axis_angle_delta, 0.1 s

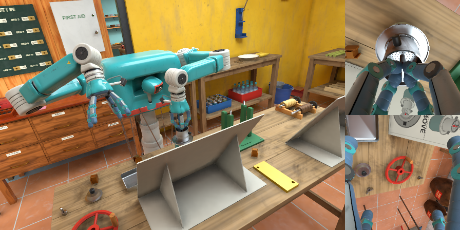R 474 -280 1094, 47 0 -88, 69 -62 37, 126, tips 0 -73 123, 72 0 123, 0 72 123, -72 0 123. L 441 3 947, 0 1 -100, -94 34 0, 3, tips 0 8 122, 8 0 123, 0 -8 123, -9 0 122. Base. Camera 1095 -339 1358, -82 38 -43, 47 88 -11

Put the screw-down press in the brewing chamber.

right position: 0.0 0.0 0.0; index: 0.0 0.0 0.0
left position: 0.0 -0.1 0.0; rotation: 0.00 0.00 -1.00 23.9; gripper: 0.0; thumb: 0.1 -1.3 -0.8; index: -1.9 0.3 -1.2; middle: 0.2 1.7 -1.1; ring: 1.6 0.3 -1.0
base: 0.0 0.0 0.0
